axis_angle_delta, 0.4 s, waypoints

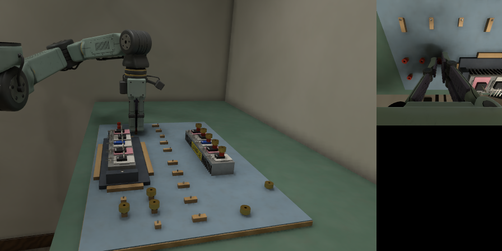R 565 -62 43, -1 0 -100, -37 -93 0, 9. Base. Camera 214 -783 292, 58 76 -29, 80 -60 5

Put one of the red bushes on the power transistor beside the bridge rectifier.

position: -2.5 -2.3 5.0; rotation: -0.90 -0.23 -0.36 0.1; gripper: 0.7
base: 0.0 0.0 0.0
